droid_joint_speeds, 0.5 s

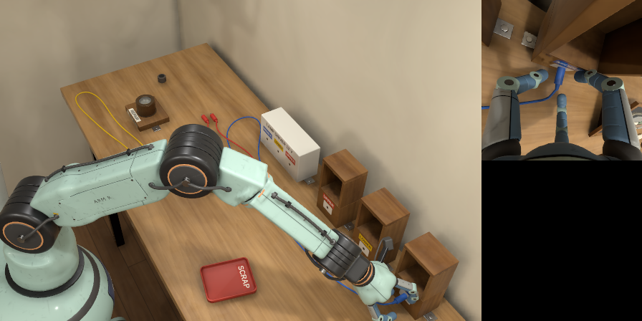R joints 37 51 77 53 12 14, 610 -432 47, 57 -28 -78, -19 -96 20, 47, tips 0 -33 147, 26 16 146, -28 16 147. Torso joints 290. Base. Camera -18 -844 1155, 35 62 -71, 87 -49 -1

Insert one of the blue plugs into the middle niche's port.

[0.03, -0.07, 0.10, 0.14, 0.00, -0.16, 0.63, 0.000, 0.000, 0.000, 0.006, 0.001, 0.001, 0.000, 0.000, 0.000, 0.000, 0.000, 0.000, 0.000]
